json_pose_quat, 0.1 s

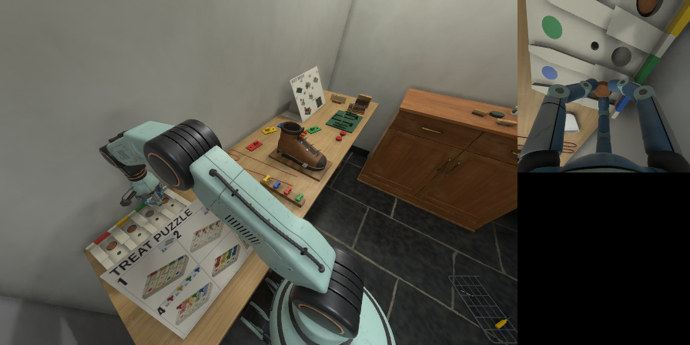R 600 84 86, 0 0 -100, 100 -2 0, 20, tips 0 -19 147, 13 8 146, -17 10 147. Base. Camera 25 147 666, 43 -55 -72, -79 -62 0
{"arm": {"position": [0.600, 0.084, 0.086], "rotation": [0.003, 0.716, 0.699, 0.000], "gripper": 0.020, "thumb": [0.000, -0.019, 0.147], "index": [0.013, 0.008, 0.146], "middle": [-0.017, 0.010, 0.147]}, "base": [0.000, 0.000, 0.000]}

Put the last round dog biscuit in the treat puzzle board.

{"arm": {"position": [0.607, 0.123, 0.086], "rotation": [0.003, 0.703, 0.711, 0.004], "gripper": 0.005, "thumb": [0.000, -0.010, 0.143], "index": [0.003, 0.003, 0.141], "middle": [-0.006, 0.001, 0.141]}}
